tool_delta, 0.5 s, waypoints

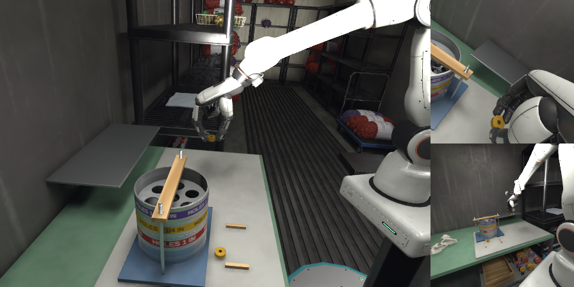R 7 340 783, 0 100 1, -100 0 8, 19, tips 22 43 177, 34 85 178, 8 82 178, -15 60 80, -31 59 72. Base. Camera 571, 3 43 90, 100 -6 0

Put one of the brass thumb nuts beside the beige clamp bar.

R604560463499501497486t501519494i499491497m500492496r500500500l501500500 B500500500
